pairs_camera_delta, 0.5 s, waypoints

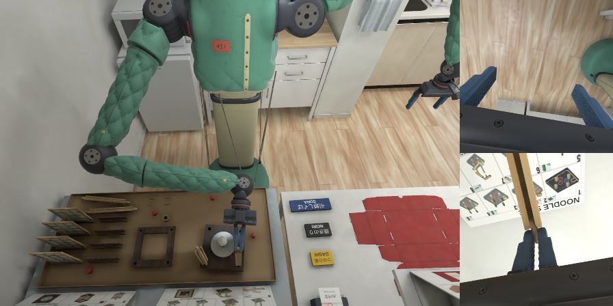R 29 311 830, -7 94 -34, 100 5 -7, 7. L 865 -212 1126, 3 57 82, -100 0 4, 110. Base. Camera 1146, -3 -57 -82

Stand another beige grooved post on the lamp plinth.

R: position x=+0 y=+5 z=+4 rotation rx=+0.0 ry=+0.0 rz=+0.0 grip=-7 | L: position x=+0 y=+0 z=+0 | base forward=+0 left=+0 turn_left=+0.0
